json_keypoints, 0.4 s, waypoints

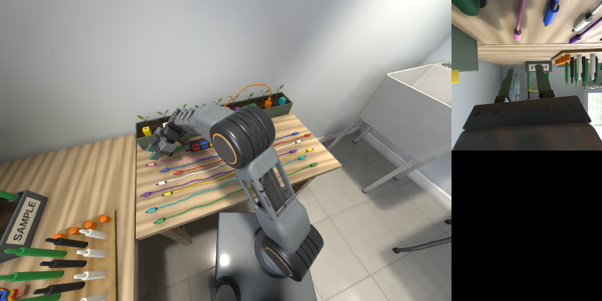R 375 473 100, -30 70 -65, -87 -47 -11, 32. Base. Head 1 53. Camera 14 168 603, 60 1 -80, 2 -100 0
{"arm": {"points": [410.7, 389.0, 177.5, 397.9, 485.6, 102.8, 352.1, 460.7, 96.8]}, "base": [0.0, 0.0, 0.000], "head": [0.017, 0.924]}

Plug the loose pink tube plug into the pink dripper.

{"arm": {"points": [408.1, 396.0, 125.5, 399.2, 500.1, 60.9, 350.0, 482.2, 60.1]}}
